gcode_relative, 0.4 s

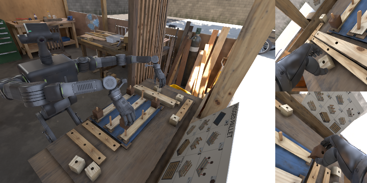R 610 102 184, 1 -2 -100, 100 7 0, 45, tips 15 17 125, 21 76 126, 5 77 126, -13 77 122, -27 72 109. L 489 652 98, 0 0 -100, -93 36 0, 60, tips 15 -9 125, 21 -84 126, 4 -85 126, -13 -84 122, -28 -87 109. Base. Camera 944 -272 726, -48 66 -58, 78 62 5

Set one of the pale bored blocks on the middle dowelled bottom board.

T1 G91 G1 X-0.1 Y0.3 Z-2.3 A0.0 B0.0 C0.0 S29.6
T2 G91 G1 X-0.2 Y0.4 Z-4.8 A0.0 B0.0 C0.0 S60.7
